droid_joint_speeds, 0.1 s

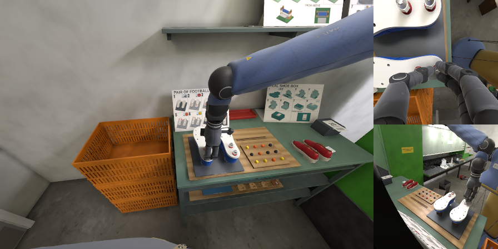R joints 120 12 -110 127 -62 16 3, 524 69 148, 0 0 -100, -94 -33 0, 3, tips 0 -15 176, 15 8 177, -15 12 177. Torso joints 663. Base. Camera 136 29 639, 72 29 -64, 37 -93 0

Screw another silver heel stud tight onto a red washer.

[-0.10, 0.02, 0.11, -0.01, -0.17, -0.03, 1.78, 1.00, 0.000, 0.000, 0.000, 0.000, 0.000, 0.000, 0.000, 0.000, 0.000, 0.001, 0.000, 0.000, 0.00]
